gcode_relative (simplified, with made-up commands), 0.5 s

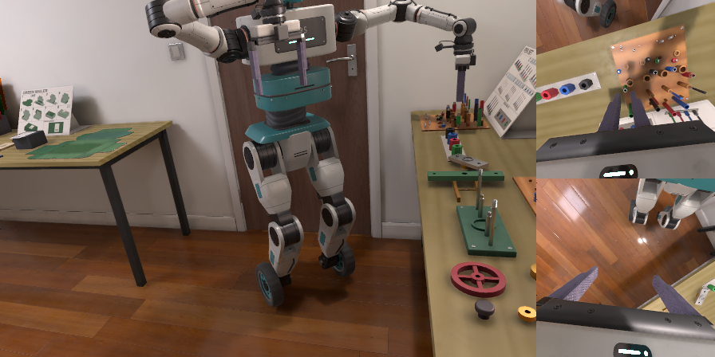R 388 -209 1076, 0 0 -100, 0 100 0, 128. L 298 594 869, -1 0 -100, -67 74 0, 22. Base. Camera 1389 -687 1264, -86 34 -39, 42 90 -13

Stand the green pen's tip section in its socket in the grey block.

T2 G91 G1 X-0.6 Y-0.2 Z-59.1
